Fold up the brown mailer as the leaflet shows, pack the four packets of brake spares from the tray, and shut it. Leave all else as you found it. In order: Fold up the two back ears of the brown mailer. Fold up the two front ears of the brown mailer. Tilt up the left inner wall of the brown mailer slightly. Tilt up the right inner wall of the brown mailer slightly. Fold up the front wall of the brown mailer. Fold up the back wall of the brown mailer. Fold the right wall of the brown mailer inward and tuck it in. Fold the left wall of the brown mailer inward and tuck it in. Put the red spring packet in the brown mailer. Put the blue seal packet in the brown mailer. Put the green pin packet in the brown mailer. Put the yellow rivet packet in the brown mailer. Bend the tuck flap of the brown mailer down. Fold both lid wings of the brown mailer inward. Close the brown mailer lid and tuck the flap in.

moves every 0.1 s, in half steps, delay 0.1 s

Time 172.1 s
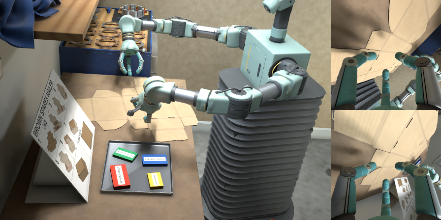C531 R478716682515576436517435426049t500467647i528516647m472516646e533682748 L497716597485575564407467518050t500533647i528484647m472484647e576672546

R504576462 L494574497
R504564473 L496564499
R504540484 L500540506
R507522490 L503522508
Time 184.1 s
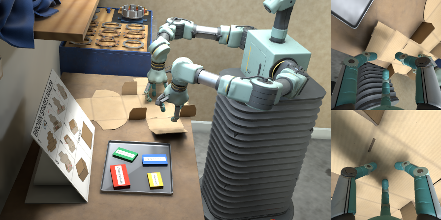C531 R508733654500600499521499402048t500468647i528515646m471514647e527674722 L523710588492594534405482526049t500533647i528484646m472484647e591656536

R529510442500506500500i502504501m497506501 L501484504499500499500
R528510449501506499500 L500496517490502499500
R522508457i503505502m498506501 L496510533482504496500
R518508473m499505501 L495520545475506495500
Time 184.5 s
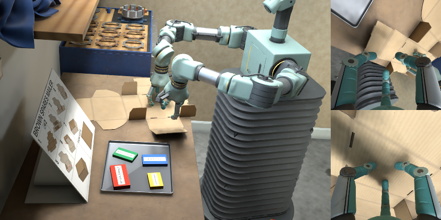C531 R512733645499600500517500402050t500466647i528515646m469516647e527674714 L523708588492594533405483526049t500533647i528484647m472484647e591654537

R510508487499502499500 L493524552472506495500
R507502496i504506502m500505501 L492524554470504496500
R504490501 L492526554470504496500
R503464511499500499500i504506501m500504501 L493526552473504496500
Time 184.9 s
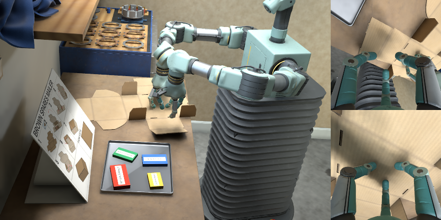C531 R514733642500600499516499401050t500467647i528516647m470518647e527674711 L522712596496598517406491532049t500533647i528484647m472484647e581650547

R500438531494500500500m501502501 L495528551477504494500
R492434574484500499500i500499499m501497499 L495528548483504497500
R487448613475500497500i498496499m502496499 L496528547486502497500
R481470644469500495500 L495528545490502499500
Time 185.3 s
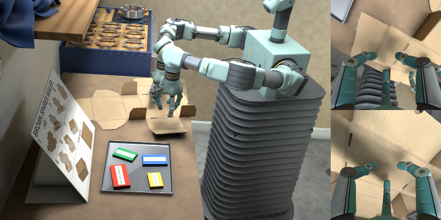C531 R513726645500600497516497401054t500467647i531521648m470520648e527671716 L520716602499600506406497534049t500533647i528484647m472484647e575649554

R478480653467500493500 L496528544493502499500
R478488650469500495500 L496528541
R481494642473500496500m500499500 L497530537497500500500
R482500634476500496500 L497528534
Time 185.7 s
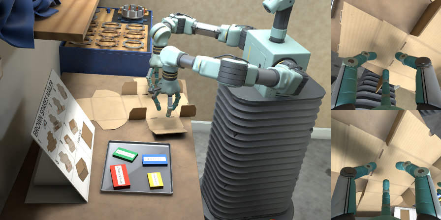C531 R510722668503598479516479403050t500467647i529517647m471517647e532675745 L519721609500600501406500535049t500533647i528484647m472484647e570650560

R485504623479500496500 L497526531
R489504588486500497500 L499518521
R495502548
R500498514
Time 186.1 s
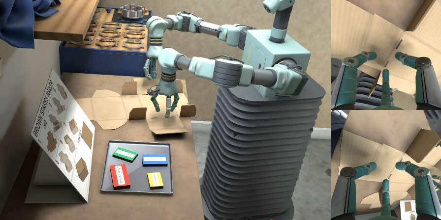C531 R506723688506594467515466407050t500467647i529517647m471517647e542679765 L519726614501600500406501535049t500533647i528484647m472484647e566653564

hold
L503498497
hold
R498502479507498501500 L509502506501498501500
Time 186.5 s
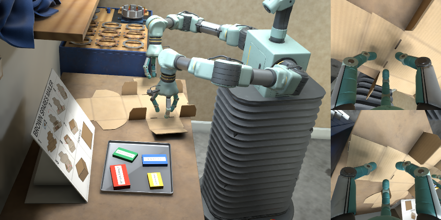C531 R506723690506594466515466407050t500467647i529517647m471517647e543679766 L518726615500600500406500535049t500533647i528484647m472484647e566653564

R490510442521496504500 L520512514501494501500
R481520403535494507500 L533518518501490501500
R474524379544492510500 L541522518500490500500
R468524379545492511500 L545518514500492500500e500504497
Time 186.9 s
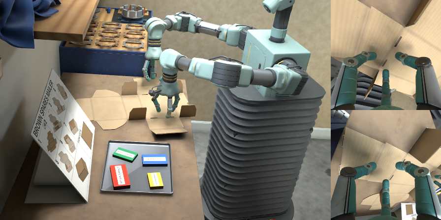C531 R505725684505596474517474405050t500467647i529517647m471517647e538677758 L520728617500600500405500533049t500533647i528484647m472484647e566654564

R458522391538492510500 L547512512
R443520415530496507500 L547508510
R426516441 L547506510
R415514461 L545508508
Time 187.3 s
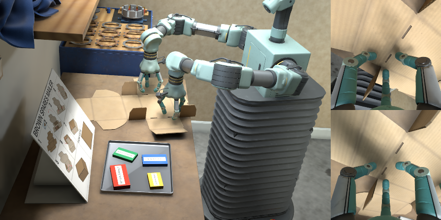C531 R498729666501600497522496403050t500467647i529517647m471517647e528672732 L527731619500600500404500529049t500533647i528484647m472484647e567654563

R408512471 L545508508
R423510475 L540506505
R453506476 L528502497
R486500475 L517500486
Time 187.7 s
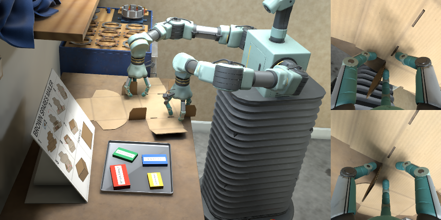C531 R484732660501600500522500402050t500467647i529517647m471517647e527672716 L534732620500600500404500529049t500533647i528484647m472484647e568655561

R505498475 L511498477500502500500
R514498474500502503500 L511498469
R518498470500504503500 L512498462500504500500
R521498465 L512498456500506500500
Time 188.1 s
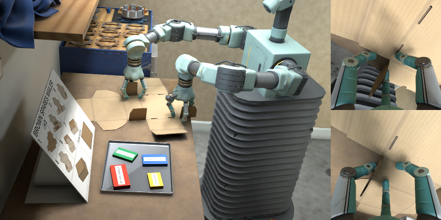C531 R482732656500600500522500402050t500467647i529517647m471517647e527672711 L536733617500600500405500530049t500533647i528484647m472484647e570655558

R522496460500506500500 L514498452500506500500
R522496460 L514498452500506500500
R524496462500506500500 L515498453500506500500
R521498467 L512498459
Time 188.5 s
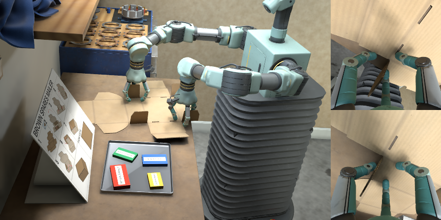C531 R485732650500600500519500402050t500467647i529517647m471517647e527672707 L538733610500600501406500533049t500533647i528484647m472484647e574655552

R518498473500504500500 L511498466499504501500
R513498482 L508498474
hold
R516496504 L499496499
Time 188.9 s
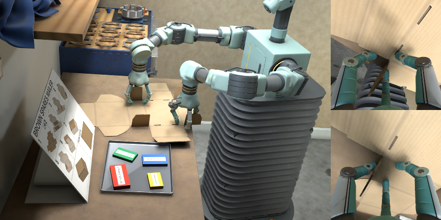C531 R488732645500600500517500401050t500467647i529517647m471517647e527672704 L540733604499600500406499535049t500533647i528484647m472484647e578655547

R533492518 L492494509
R560486531 L477490511
R586480535 L465488507
R599476545494500500500 L455486503
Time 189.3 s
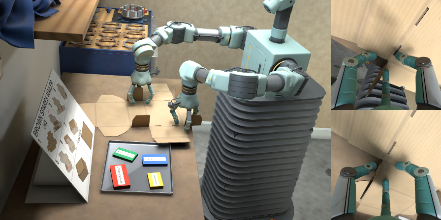C531 R492732646500600500517500401050t500467647i529517647m471517647e527672708 L538732604499600500406499535049t500533647i528484647m472484647e578655548

R594470564486500497500 L449484497
R570466594475500495500 L448482502
R542466623466500492500 L446482509
R519468640463500492500 L449482526
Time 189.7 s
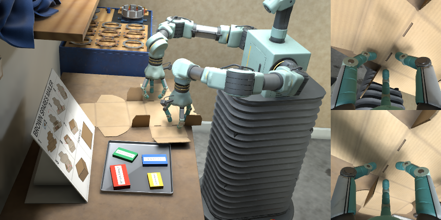C531 R507727657500600492517492402050t500467647i529517647m471517647e529673733 L530730603499600500406499535049t500533647i528484647m472484647e574654552

R504476644465500493500 L455484540
R495484639469500495500 L462484553
R491492632473500496500 L465484558500500500500
R491496606480500497500 L473486550
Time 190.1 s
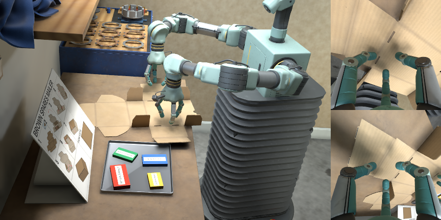C531 R508723677504597475516475405050t500467647i529517647m471517647e536677754 L523728608499600500406500535049t500533647i528484647m472484647e570653558

R493498567487500499500 L483490531
hold
hold
hold
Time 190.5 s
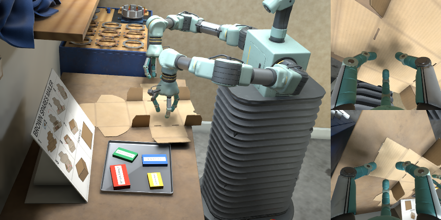C531 R506723690505594466516465408050t500467647i529517647m471517647e543680767 L519726615500600500406500535049t500533647i528484647m472484647e566653564

R503496497
L503500500
R501496499501500499500 L501514499
L501530496
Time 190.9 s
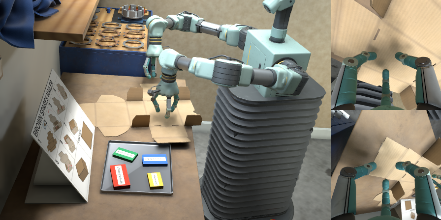C531 R506723690505594466516465407050t500467647i529517647m471517647e543680767 L519727615500600500406500535049t500533647i528484647m472484647e566653564

R501504496 L503540494
R503512494 L501538496
R504520496 L503530497
R504524496 L503520500
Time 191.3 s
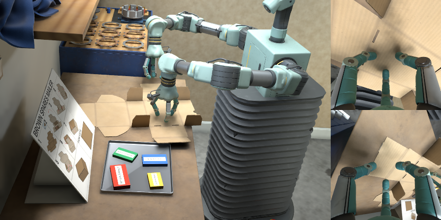C531 R506724690506594466515466407050t500467647i529517647m471517647e543680766 L519732614500600500406500535049t500533647i528484647m472484647e565656564

R503530497
R501534496
R501530493 L501512499
R501518490 L501512499501500499500m499500501
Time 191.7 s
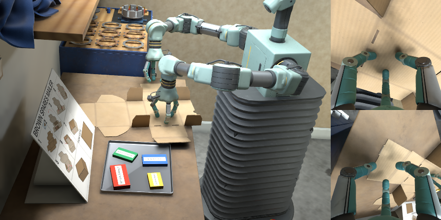C531 R506729689506594466516466407050t500467647i529517647m471517647e543683766 L519733615499600500406499535050t500533647i529484646m472483646e565657564

R504508487
R503500486 Lt500501500i500500501
R504490487
R503478489 Lm498501501
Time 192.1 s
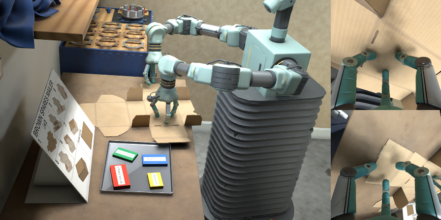C531 R506731688506594467516466407050t500467647i529517647m471517647e542684765 L518733615500600500406500535050t500532646i529483646m472483646e565657564

R503462489
R503448483 Li499500501
R504438476
R505436466 Lt500502500
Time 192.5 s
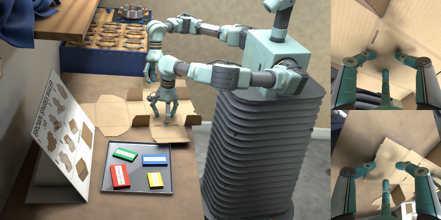C531 R507727687506594467515466407052t500465647i529517647m471517647e541682764 L518733615500600500406500535050t500532646i529483646m472483646e565657564

R507442459t500504499
R507452456t500507499
R508464458
R507474462t500510498 Lt500497500i496502500m502503500
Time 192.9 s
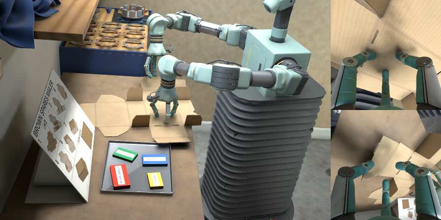C531 R507717681506594467515466407054t500462648i529517647m471517647e538676759 L518733615500600500406500535051t500534646i529483646m472483646e565657564

R505484472 Lt500493498i491505497m508506497
R504492482t500509498 L504506499t500488497i485508495m514509495
R500502503t500507499 L504480499t500491497i487507496m512507496
R497502525t500501500 L507446496501500499500t500504502i507496503m493496503
